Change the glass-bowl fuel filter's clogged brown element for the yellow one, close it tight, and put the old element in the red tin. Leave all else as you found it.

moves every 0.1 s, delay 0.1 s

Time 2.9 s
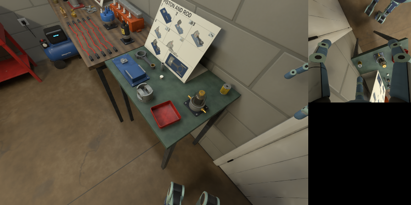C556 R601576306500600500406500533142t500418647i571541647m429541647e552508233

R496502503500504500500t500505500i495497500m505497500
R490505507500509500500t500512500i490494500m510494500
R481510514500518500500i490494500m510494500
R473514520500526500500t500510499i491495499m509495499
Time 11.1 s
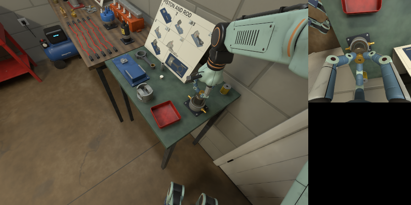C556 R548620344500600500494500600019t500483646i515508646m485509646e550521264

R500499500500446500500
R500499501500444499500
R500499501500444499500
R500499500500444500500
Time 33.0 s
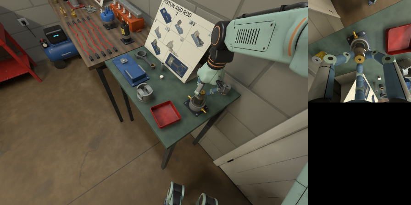C556 R548619344500600500414500551032t500476647i521512646m479512646e550521264

R500500501500555500500
R500500501500555500500
R500500500500554500500
R500500499501554500500
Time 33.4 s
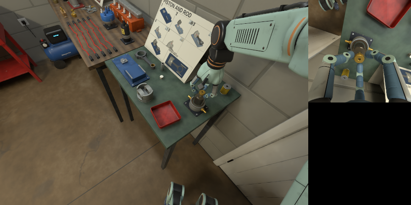C556 R548619344500600500479500598032t500476647i521512646m479512646e549521264

R500500500501556500500
R500500500500555501500
R500500500500555501500
R500500500500555500500
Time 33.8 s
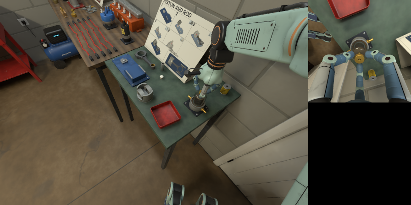C556 R548619344500600500559500581032t500476647i521512646m479512646e550521264

R500500500500554500500
R500500500500556500500
R500500500500556500500
R500500500500555500500
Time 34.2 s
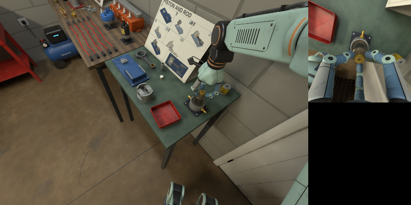C556 R548619344500600500599500512032t500476647i521512646m479512646e550521264

R500500500500555500500
R500500500500555500500
R500500500500556500500
R500500500500554500500
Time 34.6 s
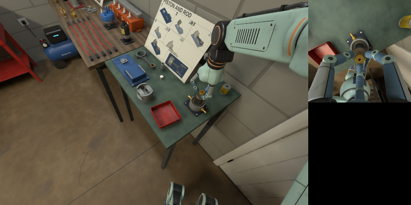C556 R548619344500600500575500434032t500476647i521512646m479512646e550521264

R500500500500542500500
R500500500500521500500
hold
hold
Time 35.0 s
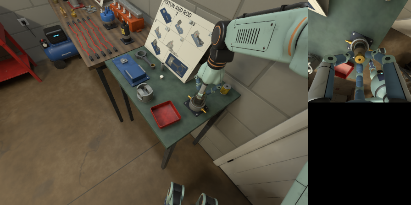C556 R548619344500600500545500411032t500476647i521512646m479512646e550521264

hold
hold
R500501500
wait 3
Rt500505500i496498500m503498500
hold
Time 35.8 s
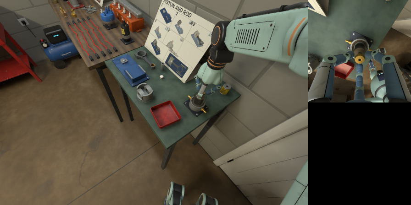C556 R548619344500600500545500411032t500476647i521512646m479512646e550521264

Rt500505500i496498500m503498500
Rt500505500i496498500m504498500
Rt500501500i500499500m504498500
Rt500502499i499499499m500499500
Rt500509495i489493494m510494494
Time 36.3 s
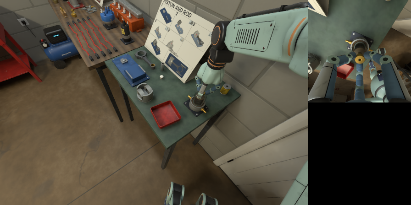C556 R548619344500600500545500411024t500481647i518510647m483510647e550521264

Rt500516492i481489489m517490489
R500500500500488500500t500516492i481489489m518490489
R500500500500466500500
R500499500500451500500i482490490
R500499500500445500500t500516492i481489489m519490489
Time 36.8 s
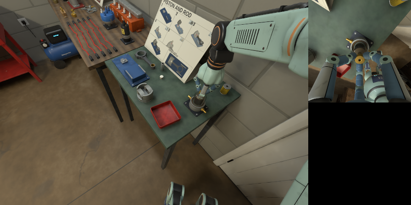C556 R552617342500600500572500431020t500483646i516509646m484509646e553519263

R500499500501445500500t500518491i478488487m521489487
R501499500501445500500t500520490i476486485m524487485
R501499500500445500500t500520489i475486484m525486484
R501499500500445500500m525487484
